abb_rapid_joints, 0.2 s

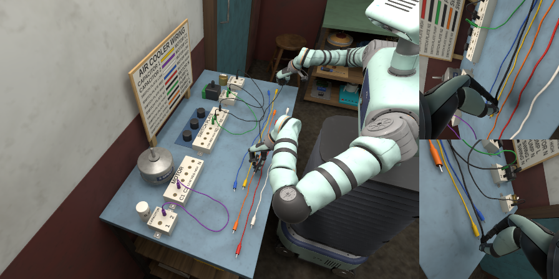R joints 14 60 -10 135 68 -113 62, 411 -346 813, -9 -38 -92, 97 16 -16, 0, tips 13 30 105, 14 49 106, 6 37 53. L joints 61 63 -64 137 81 -125 111, 409 218 813, -12 38 -91, -98 10 18, 1, tips 10 -28 105, 13 -46 106, 5 -38 53. Torso joints 181. Base. Camera 357 804 1581, 26 -63 -74, -93 -36 -2
T_ROB_R: MoveAbsJ [14.0,59.9,-9.6,134.7,68.3,-113.4,62.2], vmax, fine, tool0;
T_ROB_R: g_MoveTo 0.3;
T_ROB_R: Set_thumb [12.7,30.3,104.6];
T_ROB_R: Set_index [14.4,48.9,106.2];
T_ROB_R: Set_middle [5.8,37.4,52.6];
T_ROB_L: MoveAbsJ [60.6,62.7,-64.4,136.6,81.0,-125.4,111.5], vmax, fine, tool0;
T_ROB_L: g_MoveTo 0.9;
T_ROB_L: Set_thumb [10.1,-28.5,105.5];
T_ROB_L: Set_index [13.4,-46.4,106.3];
T_ROB_L: Set_middle [5.4,-37.6,52.5];
Set_torso [180.6];
Set_base [0.0,0.0,0.0];

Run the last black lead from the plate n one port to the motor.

T_ROB_R: MoveAbsJ [16.1,60.5,-7.4,135.1,78.4,-113.7,65.4], vmax, fine, tool0;
T_ROB_R: g_MoveTo 0.0;
T_ROB_R: Set_thumb [14.0,45.0,99.3];
T_ROB_R: Set_index [15.7,34.2,100.6];
T_ROB_R: Set_middle [5.8,37.4,52.5];
T_ROB_L: MoveAbsJ [57.3,68.6,-57.5,138.6,80.6,-113.1,103.4], vmax, fine, tool0;
T_ROB_L: g_MoveTo 0.0;
T_ROB_L: Set_thumb [14.1,-48.1,98.9];
T_ROB_L: Set_index [16.7,-29.9,99.9];
Set_base [0.0,0.2,0.0];
